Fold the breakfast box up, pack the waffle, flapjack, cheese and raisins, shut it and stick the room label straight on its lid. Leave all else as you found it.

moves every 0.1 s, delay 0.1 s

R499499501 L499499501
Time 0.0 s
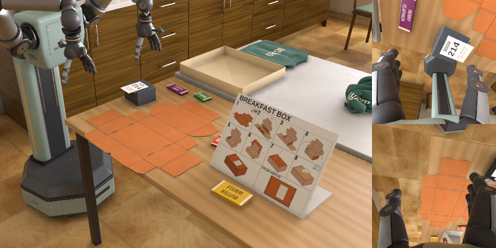C530 R388689676500600501555499583126t500425645i523574647m500574647r477574647e311612680 L453693753500600499445499416126t500576645i523426647m500426647r477426647e426612825

R499498501 L499498501
R499494501e503495500 L500494501e501496498
R500489501e503489500 L500489501e501490498
R500484501e503484500 L499484501e501485498
R499480502e503482500 L499480502e500482498
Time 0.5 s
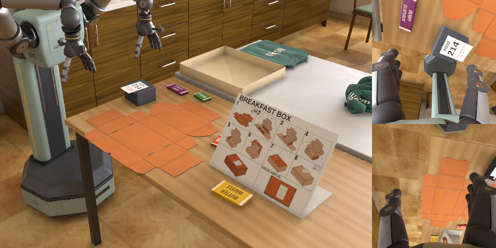C530 R388685676500600501555499583126t500425645i523574647m500574647r477574647e312607680 L453690752500600499445499416126t500576645i523426647m500426647r477426647e426608824

R499475501e502479501 L499476501e499479498
R499473501e503477502 L499474501e498478497
R499474501e503477502 L499474501e499478497
R499478501e503480500 L499478501e500480498
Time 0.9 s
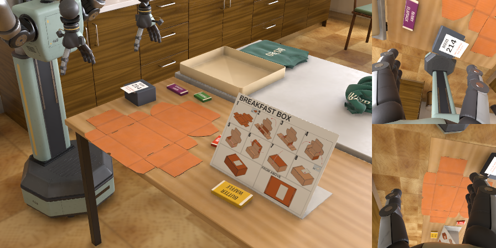C530 R388676676500600501555499583126t500425645i523574647m500574647r477574647e311600681 L453680753500600499445499416126t500576645i523426647m500426647r477426647e426600824

R500479501e503480500 L500479501e500480498
R500480501e503480500 L500480501e501481498
R499479501e502480500 L499480501e501481498
R499478501e502480500 L499479501e500480498
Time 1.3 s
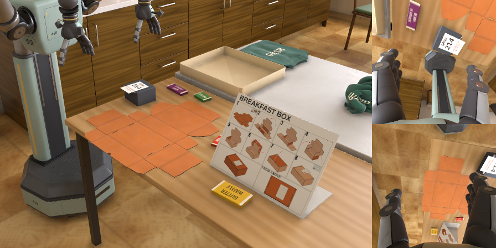C530 R388666676500600501555499583126t500425645i523574647m500574647r477574647e312589681 L453670753500600499445499416126t500576645i523426647m500426647r477426647e426589824

R499478501e503480500 L499478501e500480498
R499481502e503481499 L499481501e501482498
R499480502e503480500 L499480501e501481498
R500478501e503479500 L500478501e501480498
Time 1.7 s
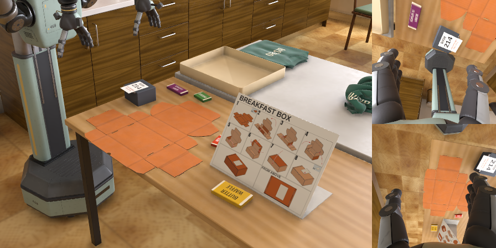C530 R388658676500600501555499583126t500425645i523574647m500574647r477574647e311582681 L453662753500600499445499416126t500576645i523426647m500426647r477426647e426582824

R499478501e503479500 L499478501e501480498
R499479501e503480500 L499479502e501480498
R499478501e503479500 L499478502e500480498
R499477501e503479501 L499477501e500480497
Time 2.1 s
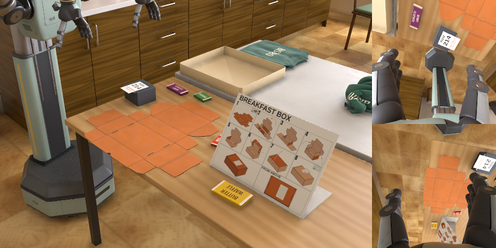C530 R388649676500600501555499583126t500425645i523574647m500574647r477574647e311573681 L453653753500600499445500416126t500576645i523426647m500426647r477426647e426573824

R499478501e503480500 L499478501e500480497
R499479501e503480500 L499480501e500480497
R500480502e503480500 L500480501e501481498
R500481502e503480499 L499481501e502481498
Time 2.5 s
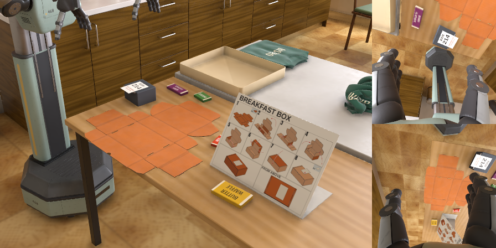C530 R388640675500600501555499583126t500425645i523574647m500574647r477574647e311564681 L453644753500600499445500416126t500576645i523426647m500426647r477426647e426564824

R499484501e503481497 L499484501e503482498
R499489501e502487498 L499489502e503488498
R499494501e503494499 Le501495498
hold
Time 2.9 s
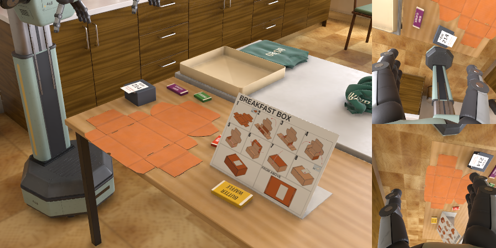C530 R388633676500600501555499583126t500425645i523574647m500574647r477574647e311556680 L453638753500600499445500416126t500576645i523426647m500426647r477426647e427557825

L500498501
hold
hold
hold
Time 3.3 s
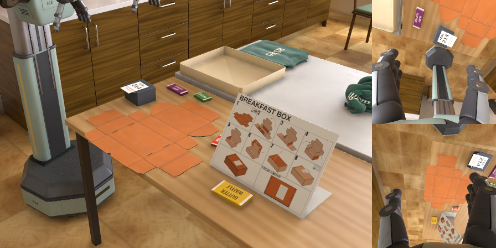C530 R388633676500600501555499583126t500425645i523574647m500574647r477574647e311556680 L453637753500600500445500416126t500576645i523426647m500426647r477426647e426556825

B500498502
B499492506
B497484511
B496477516
B495470521
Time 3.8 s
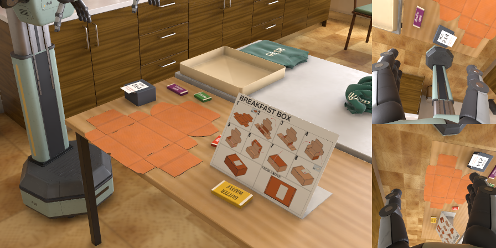C530 R389633675500600500554500584126t500425645i523574647m500574647r477574647e311556677 L452638753500600499446499416126t500576645i523426647m500426647r477426647e424556824

B494463526
R498500499 B493456531
B493452534
B493447537
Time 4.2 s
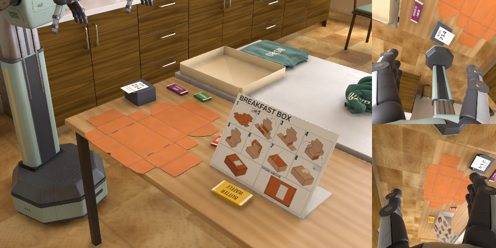C530 R386633667500600501546499589126t500425645i523574647m500574647r477574647e310556661 L443637751500600499454499411126t500576645i523426647m500426647r477426647e407556819

B493442541
B492439544
B491436546
B491434547
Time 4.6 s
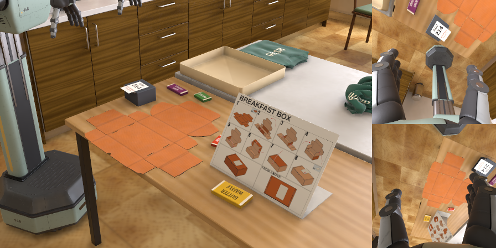C530 R386633657500600501534499594126t500425645i523574647m500574647r477574647e311556641 L432637747500600499466499406126t500576645i523426647m500426647r477426647e386556809

B491433548
B491431549
L500500501 B491430549
B492434547
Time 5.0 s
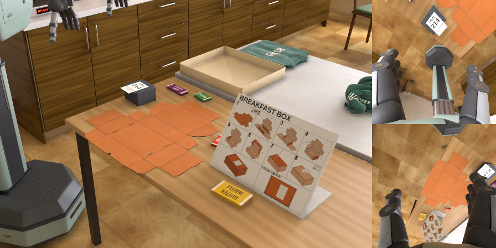C530 R387633647500600501522499598126t500425645i523574647m500574647r477574647e314556623 L420637742500600499478499402126t500576645i523426647m500426647r477426647e370556799

B492436546
B491439544
B492443541
B492446538
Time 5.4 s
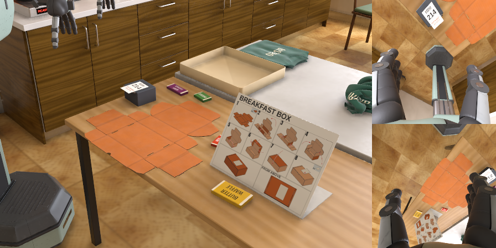C530 R389633635500600501508499600126t500425645i523574647m500574647r477574647e320556602 L409637733500600500492500400126t500576645i523426647m500426647r477426647e351556784

B493450536
B494456532
B495462527
B495468522
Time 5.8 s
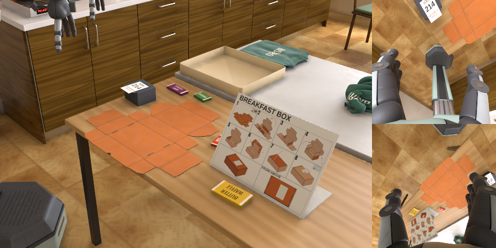C530 R392633626500600501496499600126t500425645i523574647m500574647r477574647e328556584 L400637726500600500504500400126t500576645i523426647m500426647r477426647e336556768

B496476517
B497484512
B498491507
B499496503
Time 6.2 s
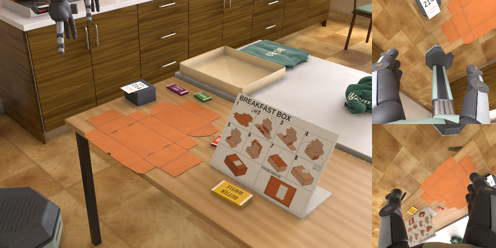C530 R394633622500600501492499600126t500425645i523574647m500574647r477574647e331556579 L397637723500600500509500400126t500576645i523426647m500426647r477426647e332556764

B501495503
B503489507
B505482512
B506475516
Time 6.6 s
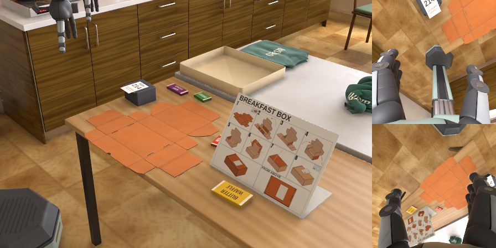C530 R395633623500600500490500600126t500425645i523574647m500574647r477574647e333556577 L397637724500600499510499401126t500576645i523426647m500426647r477426647e331556762

B507468520
B509462524
B511458527
B512454531
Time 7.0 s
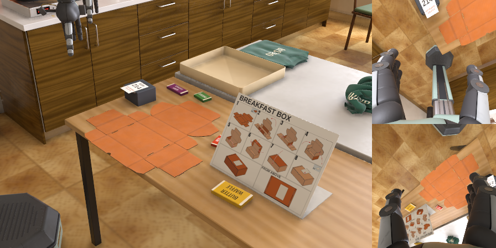C530 R404633616500600501483499599126t500425645i523574647m500574647r477574647e347556566 L399637716500600500517499401126t500576645i523426647m500426647r477426647e330556749

B513448535
B515443537
B516441538
B517437541
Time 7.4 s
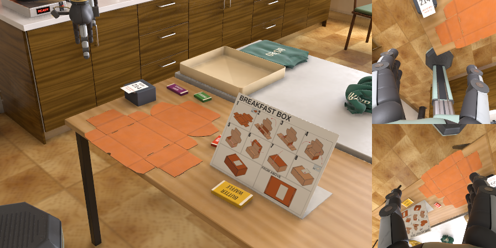C530 R417633609500600500473499596126t500425645i523574647m500574647r477574647e367556552 L402637708500600499527499404126t500576645i523426647m500426647r477426647e331556733

B517435543
B517435543
B518433544
B519431546
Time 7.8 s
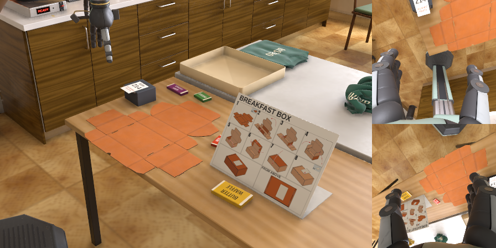C530 R433633602499600501463499593126t500425645i523574647m500574647r477574647e386556542 L407637699500600500538500407126t500576645i523426647m500426647r477426647e332556718

B518432545
B518433544
B517436542
B517437541
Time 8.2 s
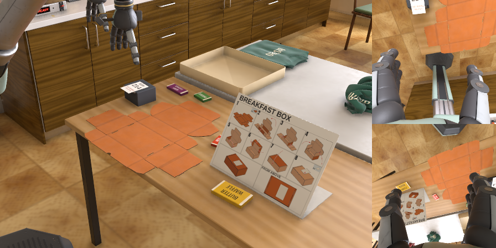C530 R455633597499600501449499586126t500425645i523574647m500574647r477574647e422556529 L414637689500600500551500414126t500576645i523426647m500426647r477426647e339556694

B516441539
B515444537
B513447535
B512453531
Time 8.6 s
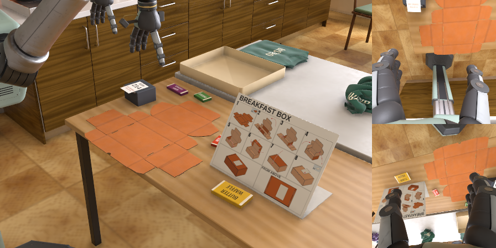C530 R471633595499600500440499580126t500425645i523574647m500574647r477574647e441556525 L420637682500600500560500420126t500576645i523426647m500426647r477426647e343556682

B511457528
B510462525
B507469520
B506476516
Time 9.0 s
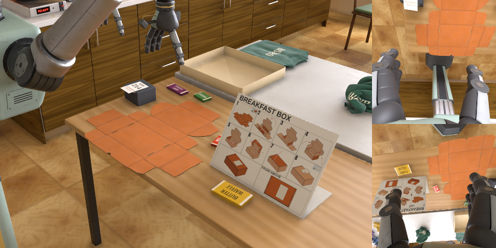C530 R484633595499600500433499575126t500425645i523574647m500574647r477574647e460556522 L426637677500600500567500426126t500576645i523426647m500426647r477426647e349556670

B505481513
B503488508
B501494504
hold
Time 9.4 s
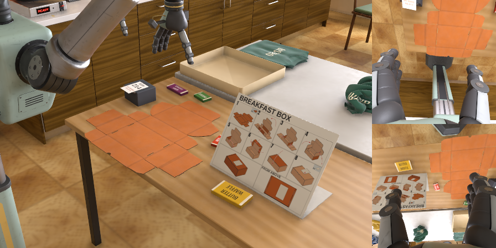C530 R490633595499600500431499572126t500425645i523574647m500574647r477574647e468556522 L429637676500600500570500428126t500576645i523426647m500426647r477426647e352556665

hold
hold
hold
hold
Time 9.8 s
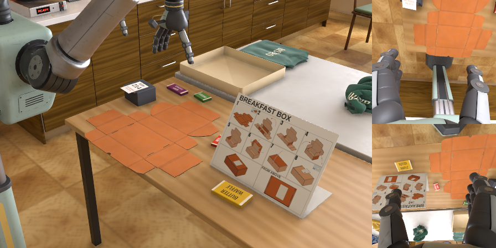C530 R489633596499600500430499572126t500425645i523574647m500574647r477574647e469556522 L428637676501600500570499428126t500576645i523426647m500426647r477426647e352556665

R501516503500494501500t500502500i500498500m500498500r500498500 L499518503501491501500t500497500i500503500m500503500r500503500
R502533508499486503500t500506500i500494500m500494500r500494500 L499537508501481503500t500494500i500506500m500506500r500506500
R505546513499481504500t500509500i500491500m500491500r500491500 L499551513501474504500t500491500i500509500m500509500r500509500
R507553517499479504500t500510500i500490500m500490500r500490500 L500558515501470505500t500490500i500510500m500510500r500510500
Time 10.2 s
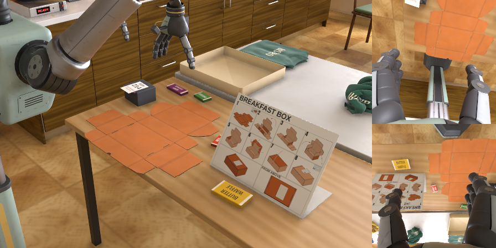C530 R490640597497600499424498564126t500427645i523571647m500571647r477571647e472559524 L428645677498600500579502439125t500573645i523430647m500430647r477430647e355560668

R506557516499478504500t500510500i500490500m500490500r500490500e521528527 L499561515501469505500t500490500i500510500m500510500r500510500
R505555514500477504500t500508499i500490499m500490499r500490499e522534527 L498560514502469505500t500492500i500510500m500510500r500510500
R504555513500477504500t500506499i500489499m500489499r500489499e521537529 L498560513503469505500t500494500i500511500m500511500r500511500
R505555513499477504500t500506500i500489500m500489500r500489500e518540532 L498559513502469505500t500494500i500511500m500511500r500511500
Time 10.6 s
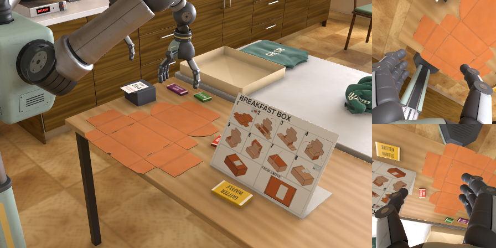C530 R494667605491599495406493532098t500440645i523556647m500556647r477556647e483574538 L428675685489599499598511486099t500560646i523444647m500444647r477444647e367580678

R505557514499477504500t500507500i500489500m500489500r500489500e514542535 L499561513502469505500t500493500i500511500m500511500r500511500
R505556515499478505500t500508499i500494500m500494500r500494500e509542535 L499560514502470504500t500492499i500504500m500504500r500504500
R506556515499478505500t500509500i500496500m500496500r500496500e504542538 L499560515502469504500t500492499i500504500m500504500r500504500
R505557515500477504500t500509500i500498500m500498500r500498500e500543540 L498561515502468505500t500491500i500503500m500503500r500503500
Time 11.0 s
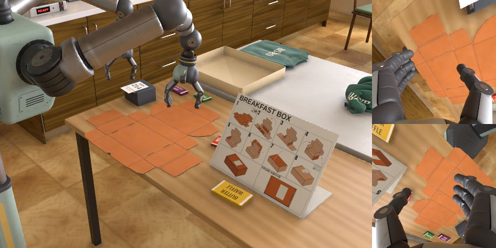C530 R496689611486599490401487503081t500446645i523545646m500545646r477545646e487588549 L428698690483598495595518527082t500554646i523454647m500454647r477454647e373595680

R505557515500477504500t500503500i500496500m500496500r500496500e496547540 L499560514502469505500t500499500
R505555514499478504500t500499500i500499500m500499500r500499500e490549542 L499556513502471504500t500492500i500507499m500507499r500507499
R505555513499478504500t500501500e484552543 L498548511502476504500t500499500i500501500m500501500r500501500
R505553513500478504500i500499500m500499500r500499500e478555542 L498536508502482503500t500497500i500499500m500499500r500499500
